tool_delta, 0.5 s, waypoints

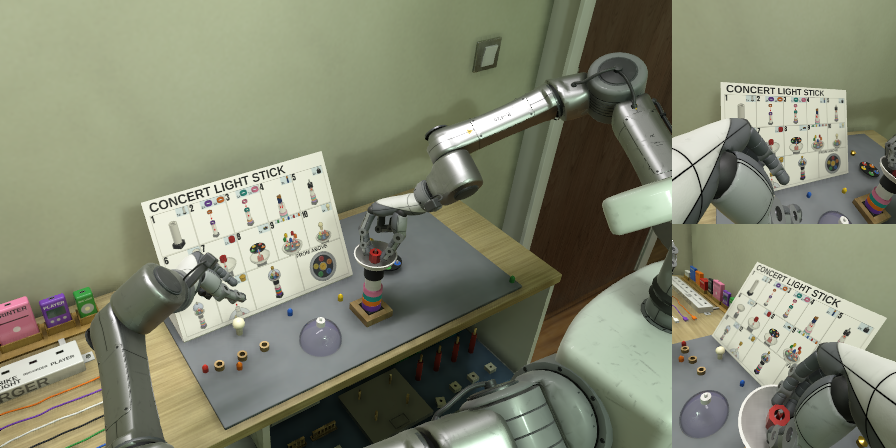R 105 806 1009, -22 95 -24, -84 -5 55, 18, tips 16 33 134, 26 68 135, 7 66 135, -11 47 60. L -157 740 815, 62 71 33, 46 0 -89, 13, tips 15 -30 134, 16 -71 135, 7 -47 80, -11 -43 71. Base. Camera 986, 2 59 81, 100 -3 0

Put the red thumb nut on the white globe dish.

R500500500500498497508t499496500i500505500m500505500r500499500 L500500500500500500499t500500500i500501500m500500500r500500500 B500500500
